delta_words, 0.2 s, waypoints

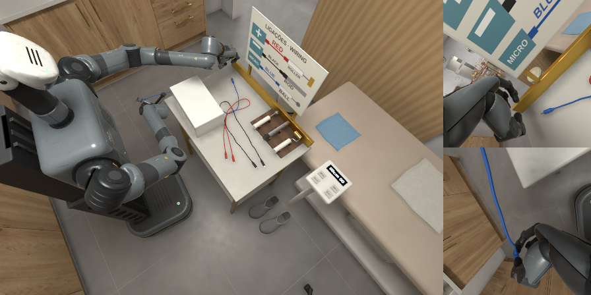R -463 1027 737, -85 -7 52, 2 99 17, 0, tips 16 34 107, 25 56 109, 6 45 64, -13 42 57. L 37 885 871, -5 98 21, -84 7 -54, 10, tips 18 -28 107, 26 -65 109, 6 -44 75, -13 -40 67. Base. Camera 1827, 0 92 40, 100 0 0

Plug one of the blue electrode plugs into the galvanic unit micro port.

R left 7 near 2 open 1t504514494i499486491m500500500r500499500 L right 0 open 1t500500500i500500500m500500500r500500500 B500500500
